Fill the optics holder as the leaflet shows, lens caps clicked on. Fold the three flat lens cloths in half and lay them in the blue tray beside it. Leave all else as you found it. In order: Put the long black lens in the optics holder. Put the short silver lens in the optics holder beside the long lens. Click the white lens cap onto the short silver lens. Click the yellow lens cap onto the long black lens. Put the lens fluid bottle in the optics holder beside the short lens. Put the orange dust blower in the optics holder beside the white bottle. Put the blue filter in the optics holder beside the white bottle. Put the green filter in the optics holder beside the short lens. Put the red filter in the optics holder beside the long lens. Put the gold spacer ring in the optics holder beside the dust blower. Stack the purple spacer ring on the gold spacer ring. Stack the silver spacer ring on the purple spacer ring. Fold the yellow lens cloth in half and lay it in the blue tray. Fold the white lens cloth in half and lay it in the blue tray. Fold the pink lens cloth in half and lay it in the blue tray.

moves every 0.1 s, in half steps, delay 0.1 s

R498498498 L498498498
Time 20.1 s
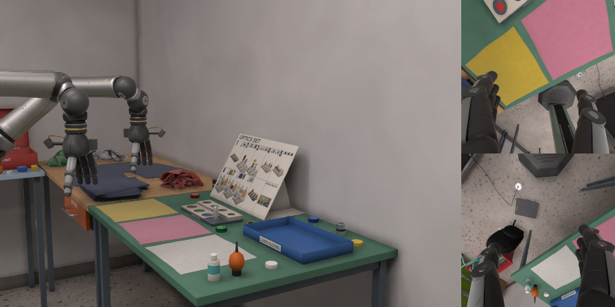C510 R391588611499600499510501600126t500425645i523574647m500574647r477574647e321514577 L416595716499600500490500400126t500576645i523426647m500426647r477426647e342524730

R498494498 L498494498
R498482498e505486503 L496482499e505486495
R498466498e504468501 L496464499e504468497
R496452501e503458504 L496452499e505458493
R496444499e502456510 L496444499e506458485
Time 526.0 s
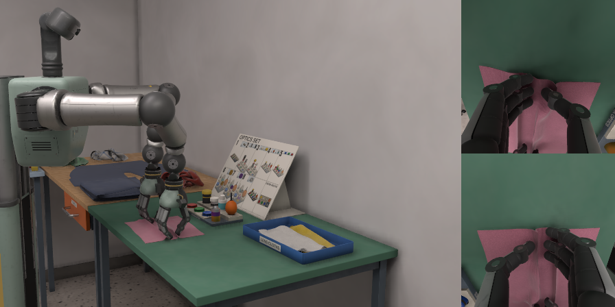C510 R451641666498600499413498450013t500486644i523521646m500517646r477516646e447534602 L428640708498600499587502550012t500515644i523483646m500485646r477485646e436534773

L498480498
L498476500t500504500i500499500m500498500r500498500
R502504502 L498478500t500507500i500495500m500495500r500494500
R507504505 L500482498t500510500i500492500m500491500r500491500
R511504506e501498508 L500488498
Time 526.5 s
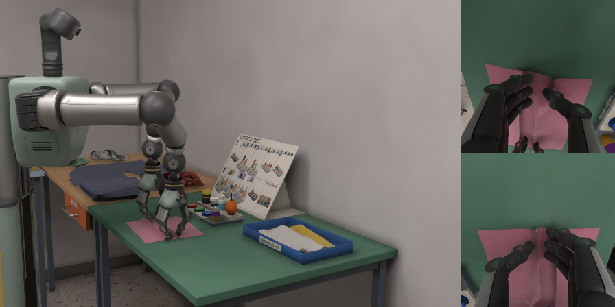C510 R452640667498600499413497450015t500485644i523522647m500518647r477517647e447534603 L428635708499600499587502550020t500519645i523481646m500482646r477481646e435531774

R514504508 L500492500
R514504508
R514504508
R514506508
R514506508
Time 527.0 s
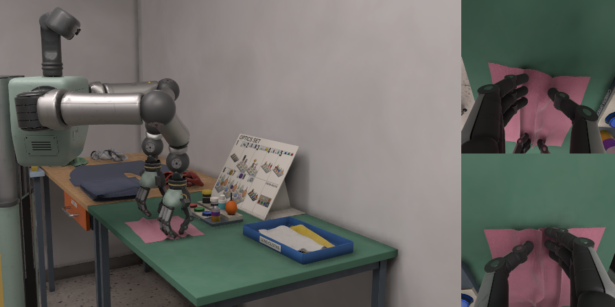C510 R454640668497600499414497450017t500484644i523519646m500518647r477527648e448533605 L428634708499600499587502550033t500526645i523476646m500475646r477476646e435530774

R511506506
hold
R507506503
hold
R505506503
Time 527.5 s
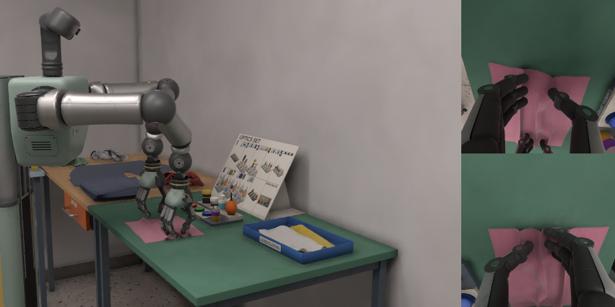C510 R455640669496600499414496450017t500483644i523519646m500518647r477531649e448533605 L428634708499600499587502550033t500526645i523476646m500475646r477475646e435530774

hold
Rt500503499i500498499m500498499r500485497
R502504502t500508497i500496499m500496498r500482496
Rt500512495i500494498m500493497r500480495
R500498500m500495499
R498494498t500503499i500497500m500498500r500494499
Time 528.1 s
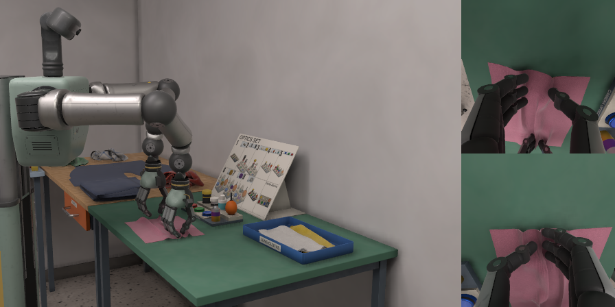C510 R456641669498600499413498450002t500493641i523514645m500512644r477513645e448533605 L429634708498600499587502550033t500526645i523476646m500475646r477475646e435530774

R496490499t500488504i500503502m500505502r500504502
R496490499
R498490500
R498492500
Rt500498501
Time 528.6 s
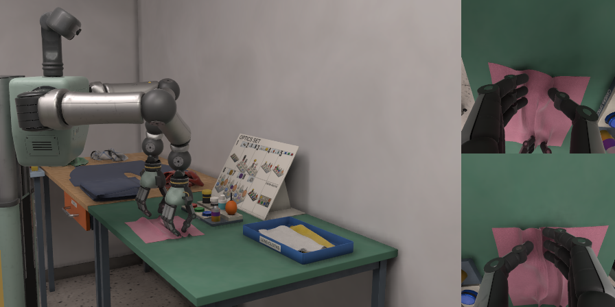C510 R456639669498600499413498450017t500482644i523516647m500517646r477517646e448532605 L429634708499600499587502550033t500526645i523476646m500475646r477475646e435530774

hold
hold
R495500497t500498500i500503500m500502500r500503500
R491500495t500494500i500506500m500506500r500506500
R489498494t500492500i500508500m500508500r500508500
R489498494
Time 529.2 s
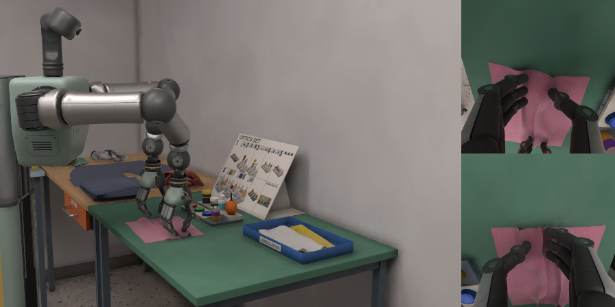C510 R454638668498600499413498450027t500477645i523522647m500522646r477522646e448532604 L428634708499600499587502550033t500526645i523476646m500475646r477475646e435530774

R489500494
R491502495
R493502495
R493504497
R496506499
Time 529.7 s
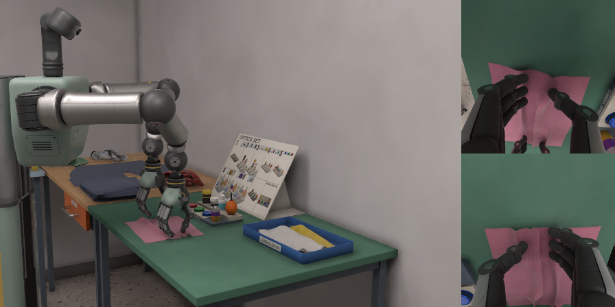C510 R453639667498600499413498450034t500473645i523525647m500525646r477525647e447533603 L428634708499600499587502550033t500526645i523476646m500475646r477475646e435530774

R498506498
R498506498
R498504500
R498504500
Rt500499500
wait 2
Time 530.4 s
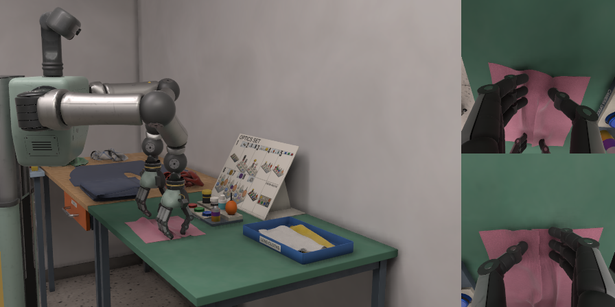C510 R453640667499600499413498450034t500474644i523526647m500525646r477525647e447533603 L428634708499600499587502550033t500526645i523476646m500475646r477475646e435530774

L500500500t500504500i500496500m500496500r500496500
L504500501t500508500i500492500m500493500r500493500
L507502505t500510500i500490500m500490500r500490500
Rt500498501 L507506505
L505510503m500496500
L505512503
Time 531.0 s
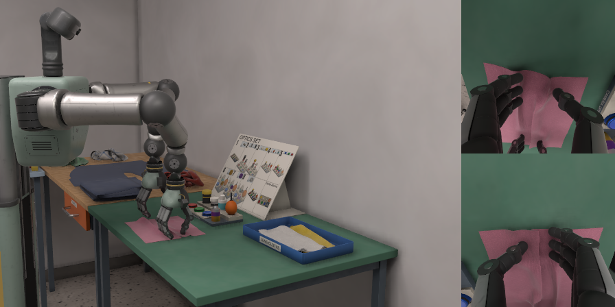C510 R453640667499600499413498450034t500473645i523526647m500525646r477525647e447533603 L430636709499600499587502550052t500535645i523466646m500466646r477466646e435531775

L502512502
L500512500
L500514500
Rm500500501 L500512500
Rt500497501 L498508500
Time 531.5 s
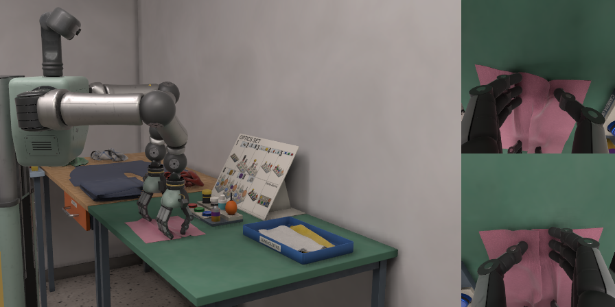C510 R453640667499600499413498450034t500474645i523526647m500526647r477525647e447533603 L431639709499600499587502550053t500536645i523465646m500466646r477465646e435533775

L498508498
L498506498
R498506500 L496506501m500498501
L496504501m500497501
hold
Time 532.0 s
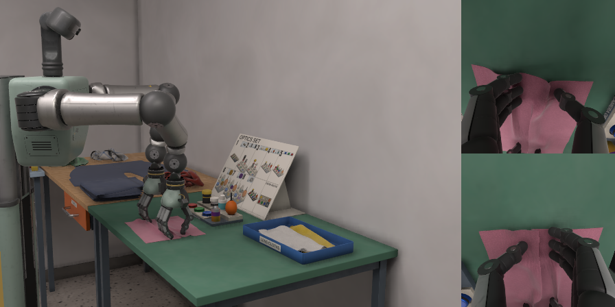C510 R453640667499600499413498450034t500473645i523525647m500525647r477525647e447533603 L431640709499600498586502550051t500536645i523465646m500467646r477465646e435534775

Rm500501500 Lm500496501
Rt500497501 Lt500501500
Rt500495501i500502500m500502500r500502500 Lt500503500i500498500m500494501r500498500
R496504499t500491501i500506500m500506500r500505500 Lt500507501i500494501m500489501r500495501
R493504497t500486501i500511500m500511500r500508500 L494502499t500512501i500489501m500484501r500492501e503496493
R493504497t500481500i500515499m500516499r500510500 L491502497t500516500i500485500m500480500r500490500
R493504497t500476500i500518499m500517499r500511500 L491502497t500517499i500481499m500478499r500489500
R494504499t500473499i500519499m500511500r500512500 L491502495t500518498i500479498m500476497r500488499
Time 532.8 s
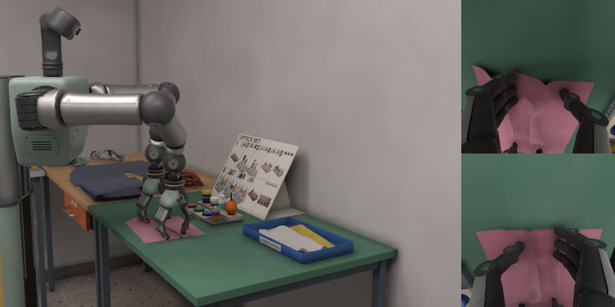C510 R451640666499600499413498450059t500463645i523540646m500540646r477535646e447533602 L430640709498600499587502550081t500550645i523451647m500451647r477455647e436533774

R496504499t500472497i500511500m500508500r500515500 L491502495t500519498i500480498m500477497r500488500
R495502497t500473496i500506500m500508500r500518499 L491502495t500519497i500482497m500478496r500486500
R491502495t500483498i500505501m500511500r500522499 L491502495t500515497i500493499m500483496r500488499
R489502496t500499501m500511501r500520499 L489502496t500508498i500504501r500489499
R489502496t500506502m500511500r500510499 L489500496t500496501i500509502m500496498r500492498
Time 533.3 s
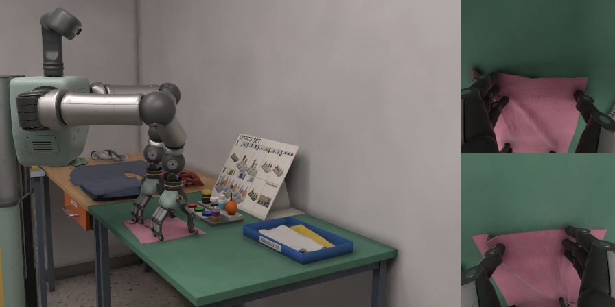C510 R451641666498600499413498450100t500434643i523552647m500552647r477560646e447534602 L429641708498600498586502550126t500572642i523431645m500427644r477438647e436534774

R491502495t500508502m500508499r500497500 L491500495t500492503i500509502m500499500r500495499
R491502495t500507501i500503500r500493501 L493500495t500487504i500504502m500507504r500502501
R491502495t500506501r500493501 L493500495t500482503i500506502m500513505r500509502
R491502495i500501500m500499501r500498501 L491500495t500474502i500509502m500517505r500514502
R491502493t500508501i500497500m500494501r500497501 L491502495t500472501i500511501m500516503r500513501
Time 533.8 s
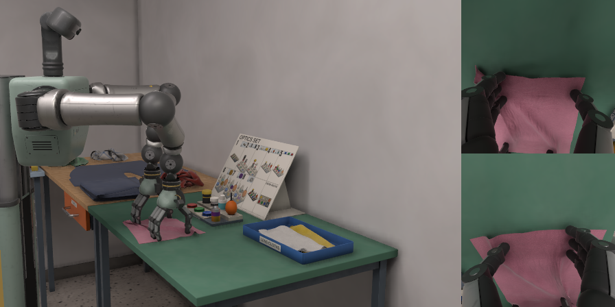C510 R449641665499600499413498450099t500442645i523552647m500559646r477556647e447534601 L428640707499600499586501550105t500559645i523441648m500437648r477443647e436534772

R491502493t500513501i500494500m500491501r500494501 L491502495t500477501i500509501m500511502r500509501
R491502495t500517501i500493501m500490501r500492501 L489504496t500484501m500507501
R491502495t500513500i500495500m500494500r500494500 L489506496t500493500i500502500m500503500r500501500
R491504495t500507500i500497500m500497500r500497500 Lt500498499i500500499m500501499r500498499
R491504495t500503500 L491506497t500499499r500498499
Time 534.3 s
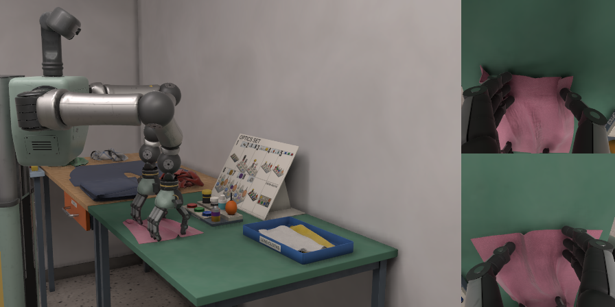C510 R448640664499600499413499450079t500452645i523546647m500549647r477549647e447534600 L426640707499600499587501550084t500547646i523449648m500445648r477451648e437534771

R491504495t500502500 Lt500500499i500499499m500500499r500499499
R493504495t500502500i500499500m500499500r500499500 Lm500500499
R493504495 Lm500500499
Rt500502500 Lt500499500i500499500r500501500
hold
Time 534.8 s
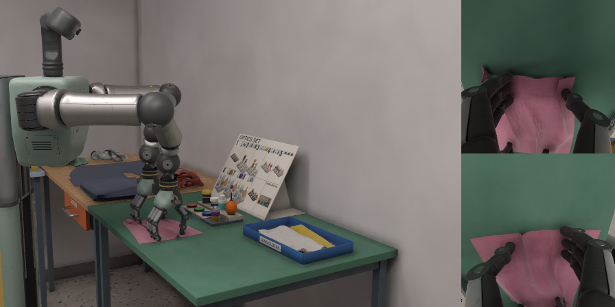C510 R447640664499600499413498450078t500451645i523544647m500547647r477547647e447534599 L426640706499600499587502550085t500549645i523450647m500447647r477450647e437534771

Rt500502500 Lt500500499
R495502497
R495498497498500502500t500501500 L498500500499500504500
R498492498497500505500 L498498500497500507500
R500486502495500507500 L498496500495500507500t500500501
R505482505495500509500t500497500i500506500m500503500r500503500 L498496500495500507500t500506501i500497500r500496500
R514484508t500493500i500510500m500506500r500506500 L500498502497500505500t500511501i500493500m500496500r500492500
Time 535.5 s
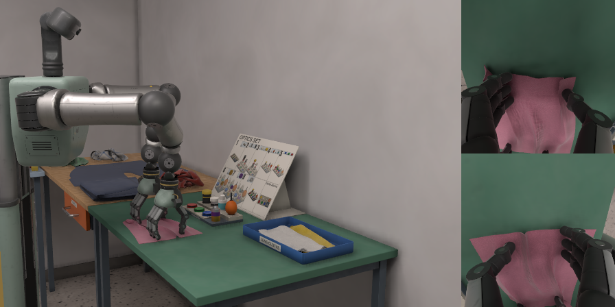C510 R447639664495600497413494451078t500452645i523544647m500548647r477547647e447532601 L426640706494600496586507550087t500551645i523449647m500447647r477450647e436534774

R520488511498500502500t500492500i500509500m500506500r500507500 L503500504t500516500i500491500m500493500r500489500
R525494514r500505499 L507502505500500502500t500517499m500493500
R531498517r500502499 L511502506t500515497i500496499
R529500517 L514502510t500512497
R527502516 L514502510
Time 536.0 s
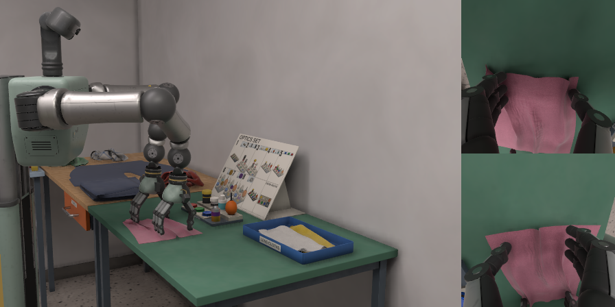C510 R454637668492600496414491451091t500444645i523554647m500554647r477554647e448531607 L427639707493600496586508550107t500564645i523440647m500439647r477439647e435534776

R520504513 L514502508t500507498
R512506508 L511498506t500497500
R507508503500500500500 L511498506t500493501
R502508500 L511498506t500493502
R500508500 L511498506
